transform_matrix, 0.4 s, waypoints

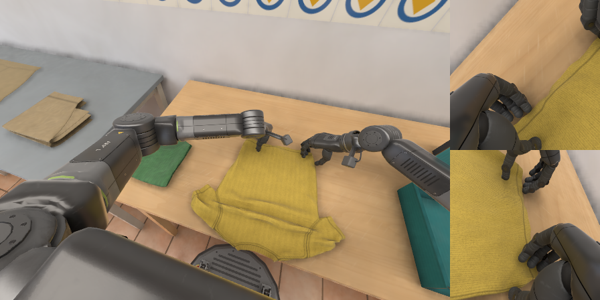R 530 -157 16, 1 1 -100, 47 88 1, 35, tips 15 22 124, 21 72 125, 4 71 125, -12 73 122, -28 75 109. L 540 31 16, 0 0 -100, -98 21 0, 35, tips 15 -22 125, 21 -72 126, 4 -72 125, -12 -72 121, -28 -74 109. Base. Head 18 51. Camera 87 23 565, 56 20 -80, 32 -95 -2
right matrix: -0.883 0.469 0.008 0.530 0.469 0.883 0.009 -0.157 -0.003 0.012 -1.000 0.016; gripper: 0.035; thumb: 0.015 0.022 0.124; index: 0.021 0.072 0.125; middle: 0.004 0.071 0.125; ring: -0.012 0.073 0.122; little: -0.028 0.075 0.109
left matrix: -0.209 -0.978 0.001 0.540 -0.978 0.209 0.001 0.031 -0.001 -0.001 -1.000 0.016; gripper: 0.035; thumb: 0.015 -0.022 0.125; index: 0.021 -0.072 0.126; middle: 0.004 -0.072 0.125; ring: -0.012 -0.072 0.121; little: -0.028 -0.074 0.109
base: 0.000 0.000 0.000
head: 0.322 0.888

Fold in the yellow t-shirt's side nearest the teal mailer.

right matrix: -0.886 0.463 0.003 0.530 0.463 0.886 0.004 -0.157 -0.001 0.005 -1.000 0.013; gripper: 0.033; thumb: 0.015 0.024 0.124; index: 0.021 0.069 0.125; middle: 0.004 0.070 0.126; ring: -0.012 0.070 0.122; little: -0.028 0.072 0.109
left matrix: -0.208 -0.978 0.002 0.540 -0.978 0.208 0.002 0.032 -0.002 -0.001 -1.000 0.013; gripper: 0.033; thumb: 0.016 -0.024 0.124; index: 0.021 -0.069 0.125; middle: 0.004 -0.070 0.125; ring: -0.012 -0.070 0.121; little: -0.028 -0.071 0.109
base: -0.001 0.000 0.000
